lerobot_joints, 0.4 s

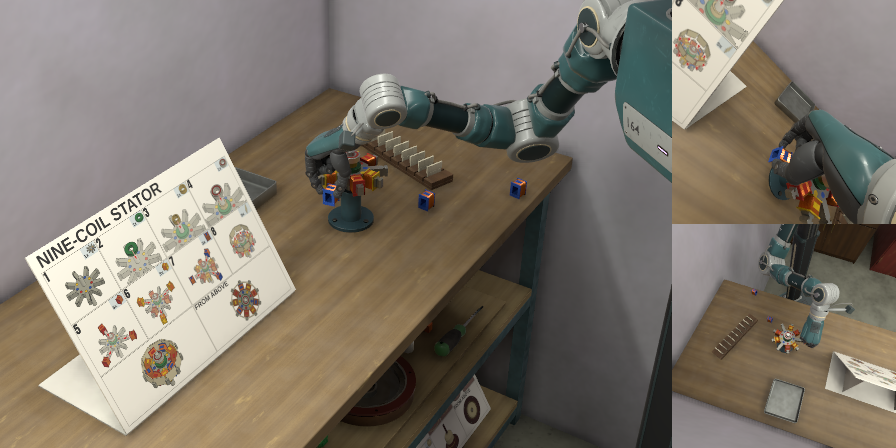R joints 0 34 9 114 8 -91 44, 458 -403 926, -3 -2 -100, 71 -70 -1, 10, tips 15 29 124, 16 62 125, 6 45 62, -10 43 56, -22 42 51. Torso joints 783. Base. Camera 895 1049 1858, -25 -80 -55, -95 30 -1
{"j1.pos": 0.3, "j2.pos": 34.2, "j3.pos": 8.5, "j4.pos": 113.9, "j5.pos": 8.3, "j6.pos": -91.3, "j7.pos": 44.3, "grip.pos": 10, "thumb_x.pos": 15.3, "thumb_y.pos": 29.0, "thumb_z.pos": 124.1, "index_x.pos": 16.0, "index_y.pos": 62.2, "index_z.pos": 125.4, "middle_x.pos": 6.4, "middle_y.pos": 45.3, "middle_z.pos": 62.5, "ring_x.pos": -10.1, "ring_y.pos": 43.3, "ring_z.pos": 55.7, "little_x.pos": -22.0, "little_y.pos": 41.6, "little_z.pos": 51.0, "t1.pos": 783.4, "forward.pos": 0.0, "left.pos": 0.0, "turn_left.pos": 0.0}

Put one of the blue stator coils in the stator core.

{"j1.pos": -0.9, "j2.pos": 34.4, "j3.pos": 8.9, "j4.pos": 114.5, "j5.pos": 7.2, "j6.pos": -90.9, "j7.pos": 44.7, "grip.pos": 0, "thumb_x.pos": 17.3, "thumb_y.pos": 43.0, "thumb_z.pos": 120.1, "index_x.pos": 17.8, "index_y.pos": 48.5, "index_z.pos": 121.1, "middle_x.pos": 6.4, "middle_y.pos": 44.5, "middle_z.pos": 63.2, "ring_x.pos": -10.3, "ring_y.pos": 43.6, "ring_z.pos": 55.5, "little_x.pos": -21.6, "little_y.pos": 41.6, "little_z.pos": 50.9, "t1.pos": 783.5, "forward.pos": 0.0, "left.pos": 0.0, "turn_left.pos": 0.0}
